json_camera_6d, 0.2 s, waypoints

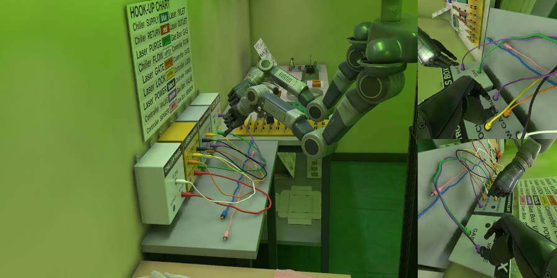R 99 -132 1954, -60 63 49, -36 34 -87, 9, tips 15 30 124, 16 63 126, 7 44 68, -10 42 59, -22 40 53. L 65 -21 1771, -68 71 20, -15 14 -98, 8, tips 17 -31 124, 15 -63 126, 6 -44 66, -10 -41 60, -22 -40 54. Base. Camera 730, -8 -94 -34
{"right": {"position": [0.099, -0.132, 1.954], "rotation": [0.720, 0.693, -0.022, -0.356, 0.343, -0.869], "gripper": 0.009, "thumb": [0.015, 0.030, 0.124], "index": [0.016, 0.063, 0.126], "middle": [0.007, 0.044, 0.068], "ring": [-0.010, 0.042, 0.059], "little": [-0.022, 0.040, 0.053]}, "left": {"position": [0.065, -0.021, 1.771], "rotation": [0.718, 0.696, -0.014, -0.150, 0.136, -0.979], "gripper": 0.008, "thumb": [0.017, -0.031, 0.124], "index": [0.015, -0.063, 0.126], "middle": [0.006, -0.044, 0.066], "ring": [-0.010, -0.041, 0.060], "little": [-0.022, -0.040, 0.054]}, "base": [0.000, 0.000, 0.000]}

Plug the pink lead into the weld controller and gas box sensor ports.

{"right": {"position": [0.139, -0.123, 1.910], "rotation": [0.588, 0.781, -0.210, -0.647, 0.299, -0.702], "gripper": 0.009, "thumb": [0.015, 0.030, 0.124], "index": [0.016, 0.063, 0.126], "middle": [0.006, 0.043, 0.074], "ring": [-0.010, 0.039, 0.065], "little": [-0.022, 0.040, 0.058]}, "left": {"position": [0.078, -0.010, 1.630], "rotation": [0.728, 0.622, 0.288, 0.239, 0.163, -0.957], "gripper": 0.008, "thumb": [0.016, -0.030, 0.124], "index": [0.015, -0.063, 0.126], "middle": [0.006, -0.044, 0.074], "ring": [-0.010, -0.040, 0.065], "little": [-0.021, -0.040, 0.058]}, "base": [0.001, 0.000, 0.001]}
